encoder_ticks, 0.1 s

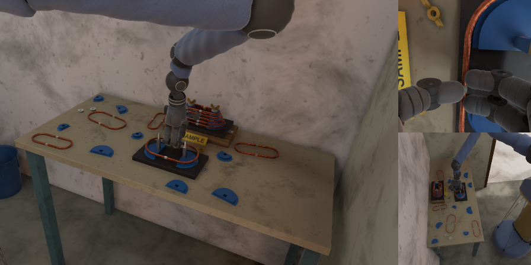R joints 83 78 -113 107 -55 -16 -46, 583 -610 46, 13 -4 -99, -94 32 -13, 0, tips 0 -12 158, 15 9 159, -15 9 160. Torso joints 844. Base. Camera -435 -689 702, 86 0 -51, 5 -99 9
2987,2939,758,3267,1421,1870,1527,0,0,-12,158,15,9,159,-15,9,160,844,0,0,2048

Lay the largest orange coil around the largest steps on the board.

2987,2943,758,3274,1420,1868,1517,0,0,4,147,15,-4,151,-15,-6,151,844,0,0,2048
